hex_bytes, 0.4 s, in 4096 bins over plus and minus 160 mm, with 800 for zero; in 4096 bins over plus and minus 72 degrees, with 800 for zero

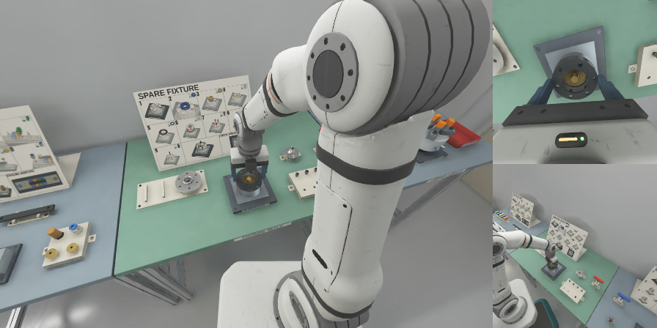R 9 553 419, 0 100 -1, 99 0 14, 88. Camera 1489, 0 76 65, 100 0 0

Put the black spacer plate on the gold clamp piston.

8117FE84A80080080E484
